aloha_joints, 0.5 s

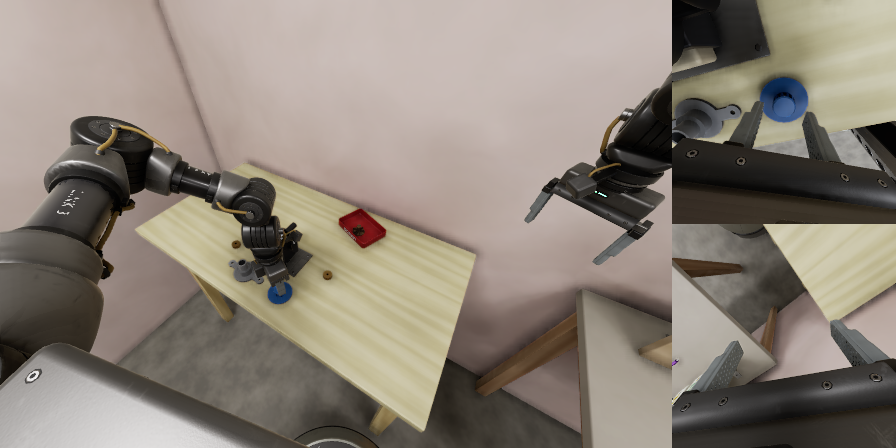R joints 130 26 -134 95 -63 33 -167, 558 -282 331, 0 0 -100, 64 77 0, 110. L joints 92 41 -122 112 -61 -10 -63, 447 297 58, 0 0 -100, -66 -75 0, 50. Torso joints 798. Base. Camera 128 24 677, 68 21 -71, 30 -95 0
[1.613, 0.709, -2.131, 1.963, -1.059, -0.166, -1.094, 0.45, 2.277, 0.458, -2.344, 1.656, -1.104, 0.584, -2.922, 1.00, 0.798, 0.000, 0.000, 0.000]

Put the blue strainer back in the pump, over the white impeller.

[1.543, 0.697, -2.140, 1.908, -1.015, -0.205, -1.137, 0.45, 2.277, 0.459, -2.344, 1.657, -1.104, 0.584, -2.922, 1.00, 0.798, 0.000, 0.000, 0.000]
